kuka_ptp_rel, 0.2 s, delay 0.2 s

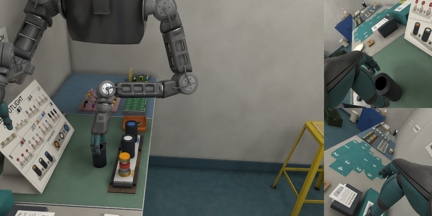R joints 45 12 -24 85 14 -88 22, 679 -162 1163, 0 0 -100, 100 0 0, 96, tips 15 -12 123, 21 106 124, 4 106 125, -13 107 122. L joints 10 24 -64 114 -14 -82 68, 355 18 918, -1 0 -100, -100 0 1, 71, tips 15 -4 124, 24 -89 125, 6 -90 125, -10 -40 66. Torso joints 529. Base. Camera 1300 267 1626, -88 0 -48, -3 100 5

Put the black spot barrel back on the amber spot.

R: PTP_REL {A1 -0.01, A2 0.04, A3 0.02, A4 0.05, A5 0.02, A6 -0.05, A7 -0.02}
L: PTP_REL {A1 0.15, A2 -0.20, A3 -0.20, A4 -0.67, A5 -0.05, A6 0.39, A7 0.26}
L: GRIP(54.9)
L: SET_thumb({thumb_x 0.1, thumb_y -2.5, thumb_z 0.0})
L: SET_index({index_x 0.0, index_y 4.5, index_z 0.0})
L: SET_middle({middle_x 0.0, middle_y 3.7, middle_z 0.0})
